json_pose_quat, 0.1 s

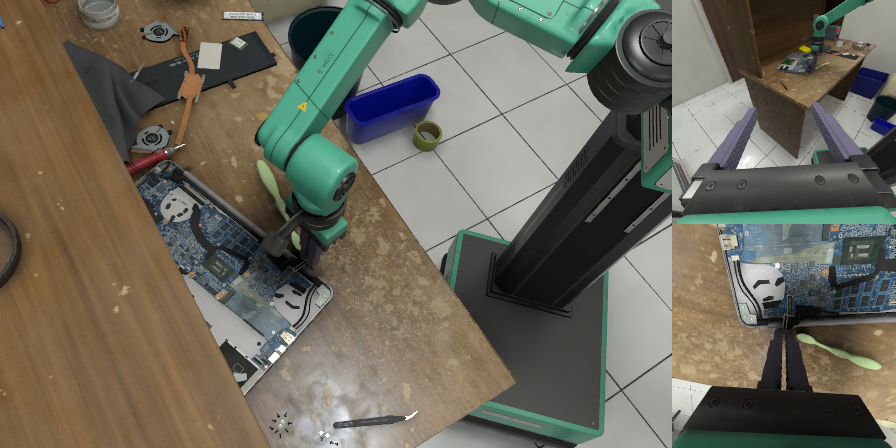R 233 -513 31, 0 0 -100, -55 -84 0, 4. L 456 86 254, -4 -94 -34, -100 3 6, 80. Camera 645 -463 878, -49 -3 -87, -24 97 10
{"right": {"position": [0.233, -0.513, 0.031], "rotation": [0.002, 0.958, -0.287, 0.000], "gripper": 0.004}, "left": {"position": [0.456, 0.086, 0.254], "rotation": [0.428, 0.584, -0.574, 0.383], "gripper": 0.080}}

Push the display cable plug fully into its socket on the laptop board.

{"right": {"position": [0.229, -0.511, 0.029], "rotation": [0.001, 0.958, -0.288, 0.000], "gripper": 0.002}, "left": {"position": [0.456, 0.085, 0.254], "rotation": [0.428, 0.583, -0.574, 0.383]}}
